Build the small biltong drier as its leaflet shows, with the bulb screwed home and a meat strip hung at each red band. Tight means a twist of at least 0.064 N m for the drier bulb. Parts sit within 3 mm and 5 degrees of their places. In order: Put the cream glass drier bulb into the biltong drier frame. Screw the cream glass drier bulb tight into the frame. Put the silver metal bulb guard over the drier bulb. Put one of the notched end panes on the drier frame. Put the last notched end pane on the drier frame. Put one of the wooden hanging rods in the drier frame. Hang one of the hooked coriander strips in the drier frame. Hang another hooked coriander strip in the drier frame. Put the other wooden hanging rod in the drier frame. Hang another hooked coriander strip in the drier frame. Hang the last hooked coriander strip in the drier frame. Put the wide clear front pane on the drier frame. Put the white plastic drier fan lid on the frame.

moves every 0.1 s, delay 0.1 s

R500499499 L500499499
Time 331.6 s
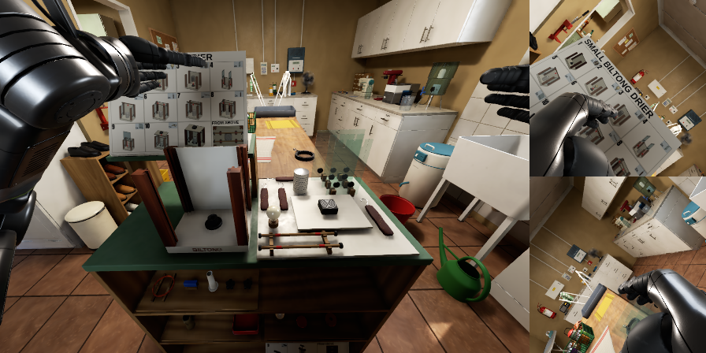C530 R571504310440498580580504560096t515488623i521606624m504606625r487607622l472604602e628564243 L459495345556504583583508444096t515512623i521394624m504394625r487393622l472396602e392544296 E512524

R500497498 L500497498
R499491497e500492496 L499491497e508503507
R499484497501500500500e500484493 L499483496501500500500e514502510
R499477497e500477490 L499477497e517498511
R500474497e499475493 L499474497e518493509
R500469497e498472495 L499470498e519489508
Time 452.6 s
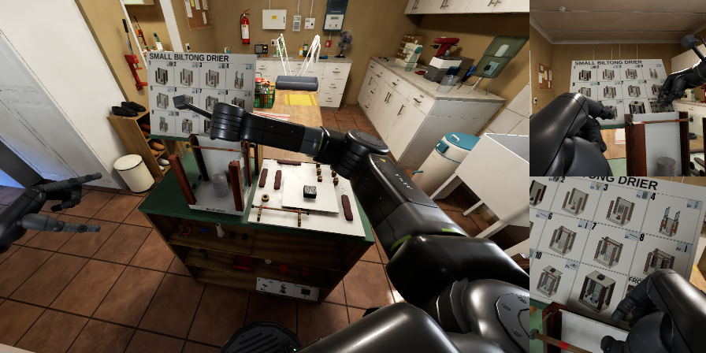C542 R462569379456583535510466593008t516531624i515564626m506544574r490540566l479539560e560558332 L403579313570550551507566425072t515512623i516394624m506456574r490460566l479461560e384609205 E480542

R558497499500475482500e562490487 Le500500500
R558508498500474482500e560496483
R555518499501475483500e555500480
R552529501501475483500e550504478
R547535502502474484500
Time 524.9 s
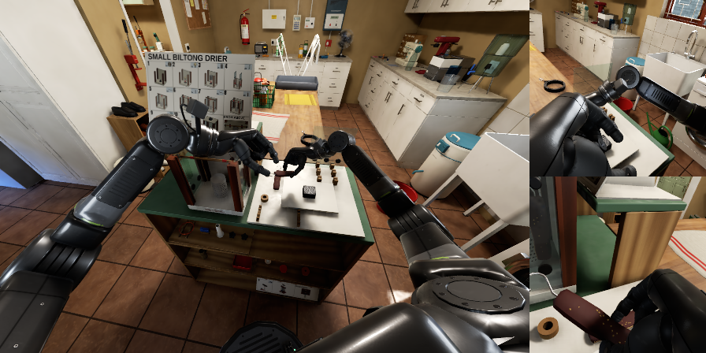C542 R522613376453585474436487576013t515526625i515563626m506545563r490543556l478542551e594598303 L502567332570565471451515414017t515476625i516431626m506456574r490460566l479461560e405582280 E480542

R497476448489477524500
R495475449487478523500
R494474451486478522500
R490472454485478522500
R485471457484478521500
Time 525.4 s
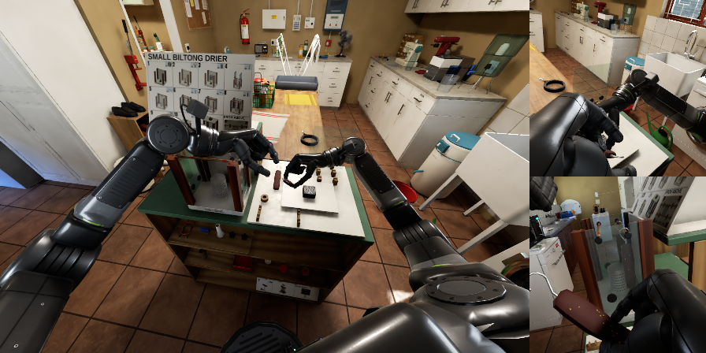C542 R520602353442560445420474555013t515526625i515563626m506545563r490543556l478542551e594603299 L502567332570565471451515414017t515476625i516431626m506456574r490460566l479461560e405582280 E480542

R479471462482478519500
R474472467482478517500
R472476476484482513500e470509511
R475482485489487508500
R484490493494493504500
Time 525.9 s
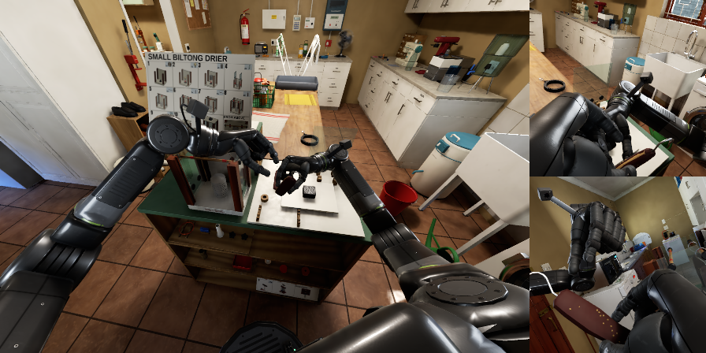C542 R510588335455523413414461534013t515526625i515563626m506545563r490543556l478542551e580610302 L502567332570565471451515414017t515476625i516431626m506456574r490460566l479461560e406581280 E480542

R494496497497497502500
R499498498
hold
hold
hold
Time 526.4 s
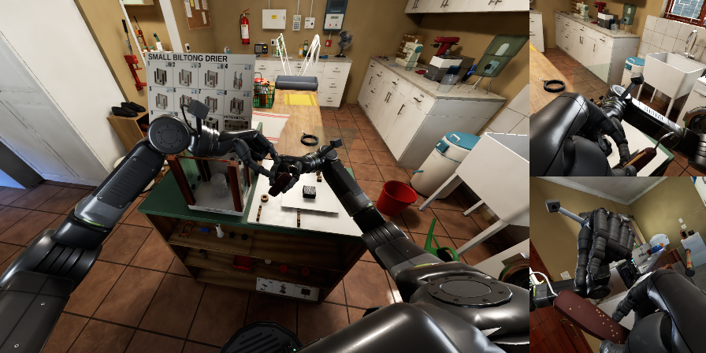C542 R508586334459518411414460532013t515526625i515563626m506545563r490543556l478542551e578611303 L502567332570565471451515414017t515476625i516431626m506456574r490460566l479461560e406582280 E480542

hold
R498500499 L497499498
hold
hold
R499499498 L499499498
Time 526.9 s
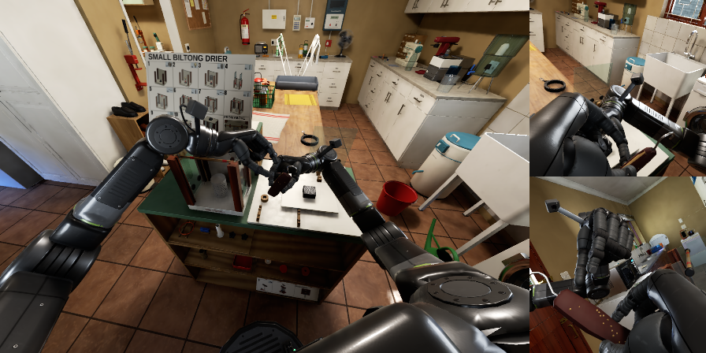C542 R507586334459518411414460532013t515526625i515563626m506545563r490543556l478542551e578611303 L502567331570565471451515414017t515476625i516431626m506456574r490460566l479461560e405582280 E480542

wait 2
L504504496500501499500
Rt503521494l500500499 L509509494499502497500
L514513493
L514512493
L513511493e503504500
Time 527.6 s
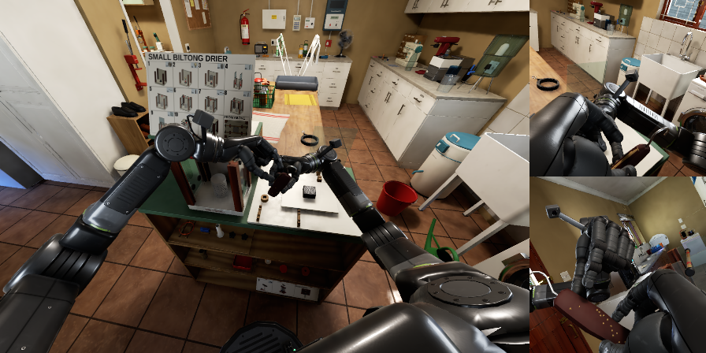C542 R507586334459518411414460532013t516526625i515563626m506545563r490543556l478542551e578611303 L505571330571563469450515415017t515476625i516431626m506456574r490460566l479461560e407585279 E480542

L511509493
L507506494
hold
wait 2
Lt500495500i500503500
Lt500493500i500505500
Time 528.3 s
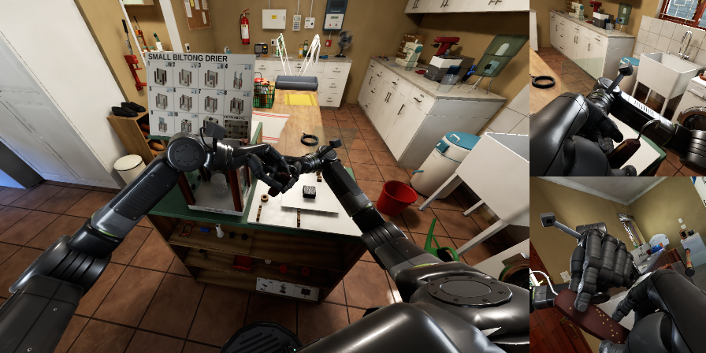C542 R507586334459518411414460532013t516526625i515563626m506545563r490543556l478542551e578611303 L509574328571563469450516415017t515476625i516431626m506456574r490460566l479461560e408586279 E480542

Lt500493500i500505500
Lt500494500i500506500
Lt500495500i500506500
Lt500495500i500506500
Lt500494500i501506500
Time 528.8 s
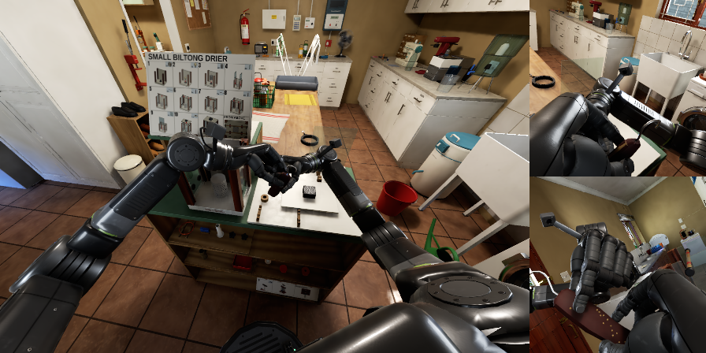C542 R507586334459518411414460532013t516526625i515563626m506545563r490543556l478542551e578611303 L509574328571563469450516415004t515467625i516439626m506456574r490460566l479461560e408586279 E480542

Lt500497499i501504499l500500499
Lt500492497i501508497m500500498r500500498l500500498
Lt501488495i502511495m500500497r500500497l501500497
Li502511496m500500497
Lt501487496i502512496m500500497r500500497l501499497
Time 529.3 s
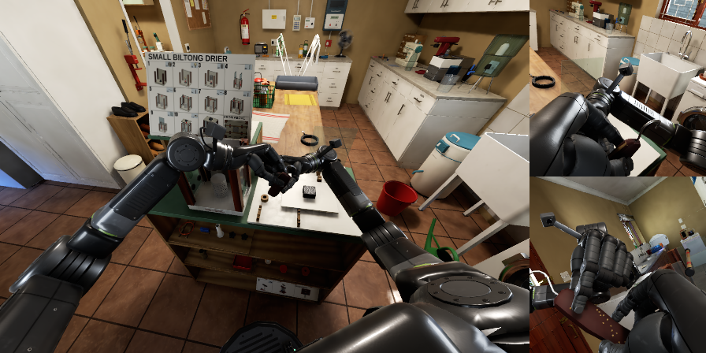C542 R507586334459518411414460532013t516526625i515563626m506545563r490543556l478542551e578611303 L509574328571563469450516415001t515465624i516442625m506456572r490460564l479461558e408586279 E480542

Lm500500497r500500497
Lm500500497l501500498
Lm500500497r500500497l500500498
hold
Lm500500497r500499497l500500498
hold
L500499498m500500497r500499498l500499498
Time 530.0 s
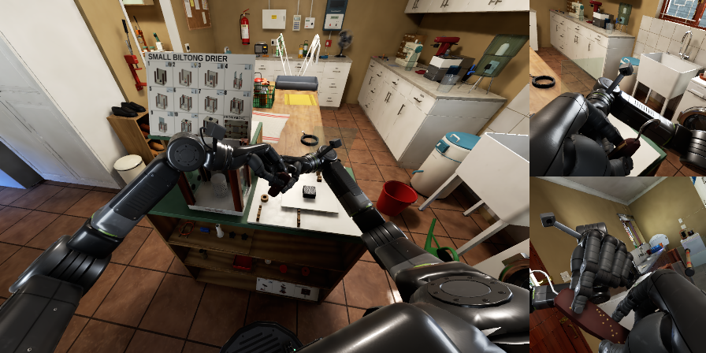C542 R507586334459518411414460532013t516526625i515563626m506545563r490543556l478542551e578611303 L509574328571563469450516415001t515465624i516442625m506456566r490459558l479461553e408586279 E480542

hold
Lm500499497r500499498
hold
Lr499499499l500499499
hold
Rt501511497i501490497
Rt500501500i500499500
Rt500499500i500501500
Rt500499500i500502500
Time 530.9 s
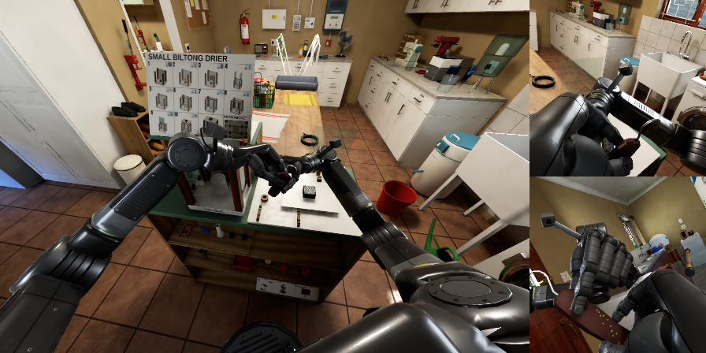C542 R507586334459518411414460532016t516524625i515565626m506545563r490543556l478542551e578611303 L509574328571563469450516415002t515465624i516442625m507455563r490458556l478459551e408586279 E480542

Rt500499500i500502500
Rt500498500i500503500
Rt500493500i500509500m500499504r500498503l501499503
Rt500495499i500507499m500499506r500497504l500499503
Rm500500507r500498506l501498506
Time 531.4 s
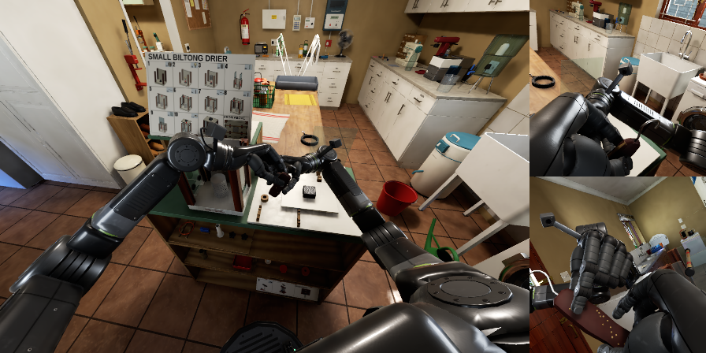C542 R507586334459518411414460532025t516518625i515572626m506544566r490541558l478541553e578611303 L509574328571563469450516415002t515465624i516441626m507455563r490458556l478459551e408586279 E480542

Rt500501500m500500506l500499503
Rt500502500m500500505
Rm500499504r500500502l500500502
R502497504m500500502r500500502
R506495513t499501500m500500501r500500502
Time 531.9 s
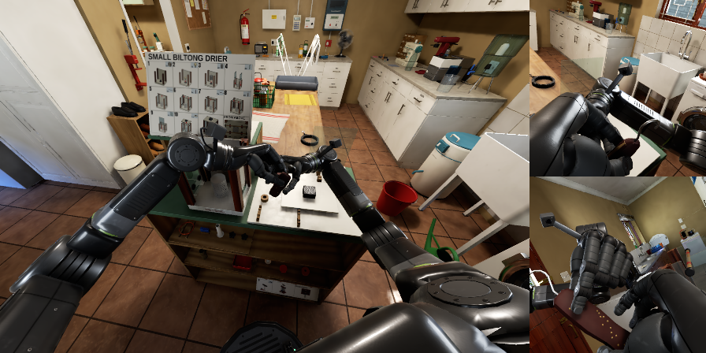C542 R507586334459518411414460532024t516520624i515574625m506543574r490540563l478539557e578611303 L510574328571563469450516415002t515465624i516441626m507455563r490458556l478459551e408586279 E480542

R511493524r500500502l501500502
R514493531r500500502
R516492537503502498500 L495499499499497499500
R518492541507506496500 L488500498499492498500
R517494541513511493500 L476503498498485496500t503488496r500499500
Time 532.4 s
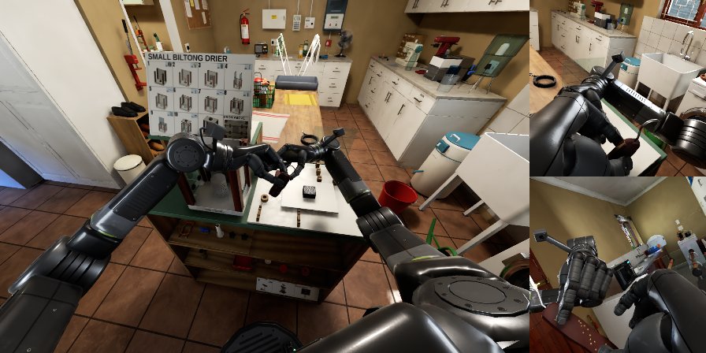C542 R514583350456522413414461533023t515520624i515574625m506543574r490540566l479539559e575602312 L508574328573562471453515413002t515465624i516441626m507455563r490458556l478459551e406587278 E480542

R513499536519514490500 L466506499498478495500
R506506528524516487500 L459509499498473494500
R500512522527515486500 L457511500498470493500
R495519518529512485500 L458513501499470493500
R492525517530508484500 L460514503499470493500
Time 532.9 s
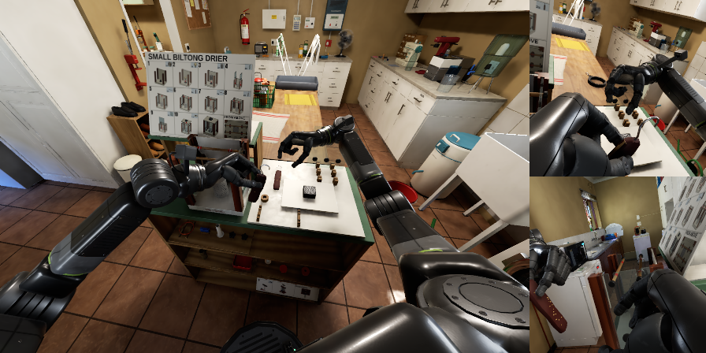C542 R517588364447555436415463538023t515520624i515574625m506543574r490540566l479539559e579594316 L493578330584555500490515402002t516465624i516441626m507455563r490457556l478458551e395594266 E480542

R490530518530505483500e507495499 L461514505499469493500
R488534519530502482500 L462515506499469493500
R488536519529500482500 L465516506500469493500
R488537520528498481500 L467516506501469493500
R489537522528496481500 L470516507501469492500
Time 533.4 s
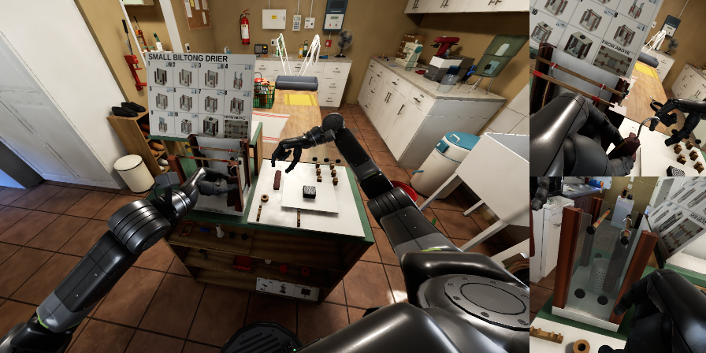C542 R513607376469592478407475525023t515520624i515574625m506543574r490540566l479539559e580592316 L473586335577544545545512411001t516465624i516441626m507455563r490457556l478458551e397612248 E480542

R491537524528496480500 L472516509502469492500
R494535525528497481500 L475517511502469492500
R498531525528499482500 L478517512502469492500e547528490
R501526522525500485500 L483516514502470492500e543519499
R503522516520502490500 L489514517502472492500e534509510
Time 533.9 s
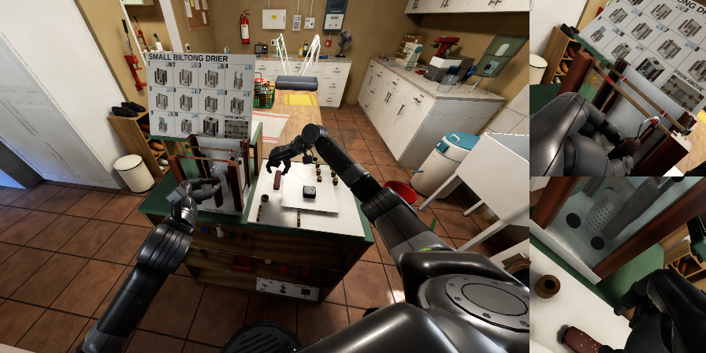C542 R512623390499598520401496514023t515520624i515574625m506543574r490540566l479539559e577594317 L460593341551533579583506444001t516465624i516441626m507455563r490457556l478458551e416626241 E480542

R503515508513502495500 L494511520502477494500t501489497e522499519
R502507503 L499507521501484496500e515495522
L500503516501491497500e511495517
L500501508
hold
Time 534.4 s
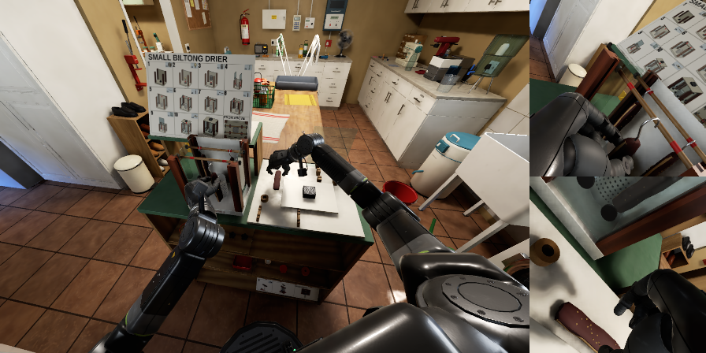C542 R513628393503595531401498516023t515520624i515574625m506543574r490540566l479539559e578596315 L458597350533528590594500465002t516465624i516441626m507455563r490457556l478458551e423626247 E480542

hold
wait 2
L500499499
hold
R500498499 L500499499
hold
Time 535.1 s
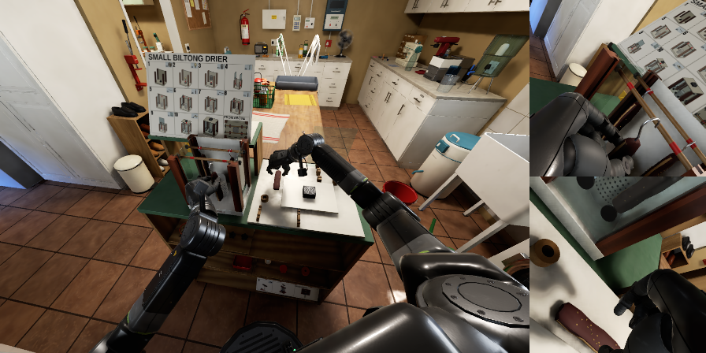C542 R513628393503595531401498516023t515520624i515574625m506543574r490540566l479539559e579596315 L458597350533529590594500465002t516465624i516441626m507455563r490457556l478459551e423626248 E480542

hold
L500499509500500502500
L501499518500500503500
L502499523
L504500520
L504501516e503494512
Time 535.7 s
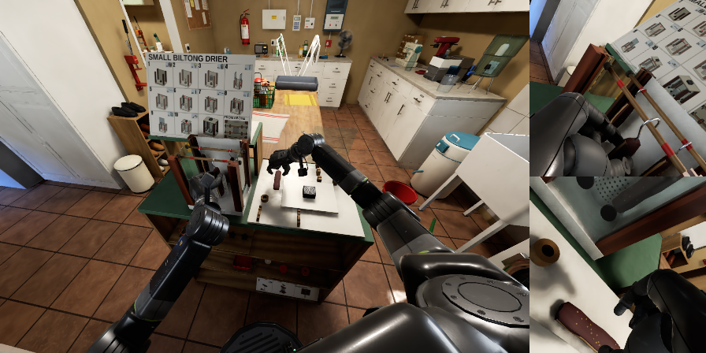C542 R513628393503595531401498516023t515520624i515574625m506543574r490540566l479539559e579596315 L459597357532530590594503465002t516465624i516441626m507455563r490457556l478459551e425624252 E480542

L503503511e502495509
L502505507
L501508504
L500508501
L500508500
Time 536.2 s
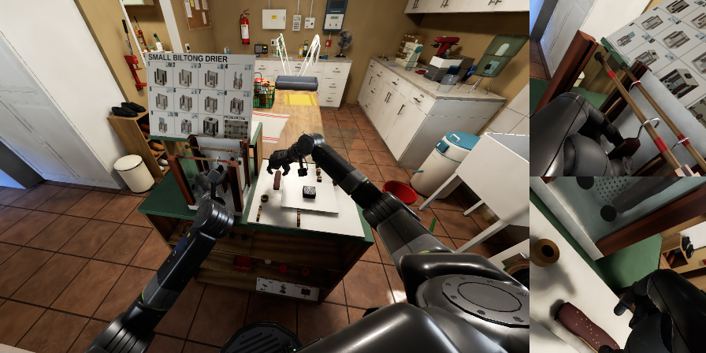C542 R513628393503595531401498516023t515520624i515574625m506543574r490540566l479539559e579596315 L461600362532530590594503465002t516465624i516441626m507455563r490457556l478459551e426623255 E480542

L500505499
hold
hold
hold
hold
R496508500 Lt500491497i501509497
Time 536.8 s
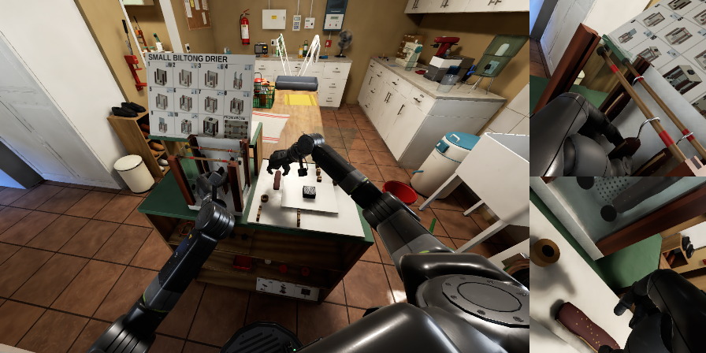C542 R513628393503595531401498516023t515520624i515574625m506543574r490540566l479539559e579596315 L461602362532529590594503465002t516465625i516441626m507455563r490457556l478459551e426623254 E480542

R493516500 Lt500497499i500503499
R493520500 Lt500501500i500499500
R496516500 Lt500501500i500499500
R499512499 Lt500502500i500498500
R499509498 L499499497t500502500i500498500
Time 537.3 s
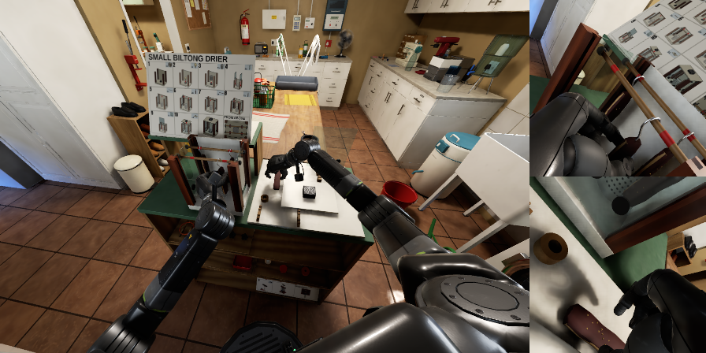C542 R511635394503595531401498516023t515520624i515574625m506543574r490540566l479539559e576598314 L461602362532530590594503465004t516467625i516440626m507455563r490457556l478459551e427623254 E480542

R499506498 L498499489t500505500i500495500m500500502r500501501l500501501
R498503499 L496498479t499504500i499496500r500500503
R496501499 L494498468m500501507r500501504l501502505
R495500500 L494498463m500501508r500501503l501501504e487508476
R494499500 L494499464r500503504l501502504e486507477
